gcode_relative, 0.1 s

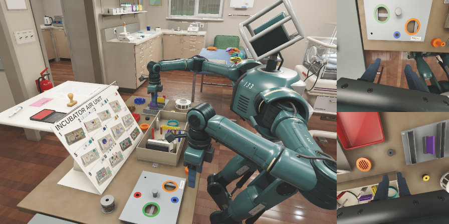R 547 -219 116, 0 1 -100, -15 -99 -1, 21. L 327 392 155, 0 0 -100, -34 -94 0, 60. Base. Camera 374 902 630, 7 -89 -45, -100 -9 2

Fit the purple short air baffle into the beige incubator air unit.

T1 G91 G1 X5.3 Y-25.2 Z-1.8
